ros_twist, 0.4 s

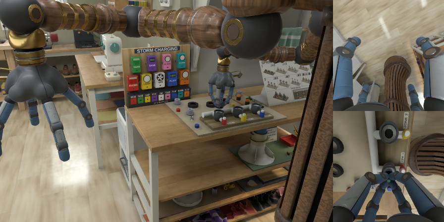R 518 -269 125, 1 0 -100, -43 90 -1, 7, tips 0 -13 179, 13 1 180, 0 14 179, -13 0 179. L 376 624 326, -1 0 -100, 100 -1 -1, 195, tips 0 110 179, 110 0 179, 0 -110 179, -110 0 179. Camera -231 768 639, 68 -60 -41, -66 -75 0

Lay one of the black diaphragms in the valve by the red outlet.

right_twist: {linear: {x: 0.000, y: 0.005, z: -0.002}, angular: {x: 0.00, y: 0.00, z: 0.00}}
right_gripper: {position: 0.000}
right_thumb: {thumb_x: 0.000, thumb_y: 0.000, thumb_z: 0.000}
right_index: {index_x: 0.000, index_y: -0.005, index_z: 0.000}
right_middle: {middle_x: 0.000, middle_y: 0.000, middle_z: 0.000}
right_ring: {ring_x: 0.000, ring_y: 0.000, ring_z: 0.000}
left_twist: {linear: {x: 0.000, y: 0.000, z: 0.000}, angular: {x: 0.00, y: 0.00, z: 0.00}}
left_gripper: {position: 0.195}
left_thumb: {thumb_x: 0.000, thumb_y: 0.000, thumb_z: 0.000}
left_index: {index_x: 0.000, index_y: 0.000, index_z: 0.000}
left_middle: {middle_x: 0.000, middle_y: 0.000, middle_z: 0.000}
left_ring: {ring_x: 0.000, ring_y: 0.000, ring_z: 0.000}
